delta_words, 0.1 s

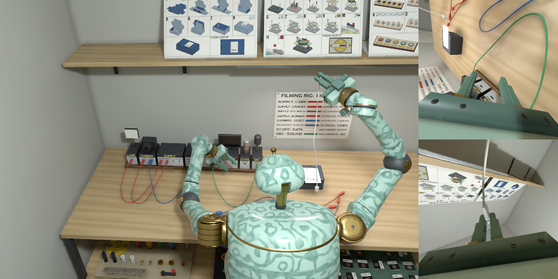R 383 576 1219, -53 -18 83, -78 49 -39, 10. L 54 1123 1397, 67 74 6, -74 67 2, 50. Base. Camera 1262, -3 57 82, 100 4 0

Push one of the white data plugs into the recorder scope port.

R right 0 close 10 B500500500
